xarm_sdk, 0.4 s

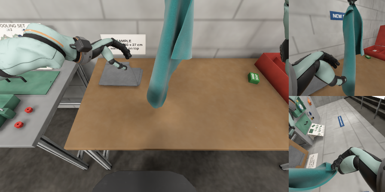R 522 -81 1441, 57 0 -82, 47 82 33, 0, tips 11 39 103, 17 37 103, 3 45 106. L 433 59 1218, 2 -70 -71, -97 16 -18, 36, tips 13 -15 104, 18 -64 105, 3 -64 106. Base. Head 0 49. Camera 92 1 1464, 63 0 -78, 0 -100 0
right.set_servo_cartesian([522.1, -81.2, 1440.5, 158.3, 27.9, 140.0])
right.set_gripper_position(0)
right.move_thumb(11.5, 38.5, 103.3)
right.move_index(17.4, 37.1, 102.9)
right.move_middle(3.3, 45.2, 105.7)
left.set_servo_cartesian([433.2, 59.3, 1217.9, -166.0, -42.7, -109.0])
left.set_gripper_position(383)
left.move_thumb(12.8, -14.9, 104.1)
left.move_index(17.8, -63.6, 105.0)
left.move_middle(3.3, -64.2, 105.7)
base.move(0.0, 0.0, 0.0)
head.move(0.1, 48.6)

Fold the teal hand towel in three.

right.set_servo_cartesian([522.2, -81.5, 1440.6, 158.2, 27.9, 140.0])
right.move_thumb(19.4, 72.6, 79.3)
right.move_index(15.4, 18.6, 90.6)
right.move_middle(4.5, 30.3, 97.3)
left.set_servo_cartesian([439.7, 11.1, 1238.8, -169.4, -52.7, -95.3])
left.set_gripper_position(386)
left.move_thumb(12.9, -14.8, 104.1)
left.move_index(17.8, -63.7, 105.0)
left.move_middle(4.1, -64.4, 105.2)
base.move(0.0, 0.2, 0.0)
head.move(0.2, 48.5)
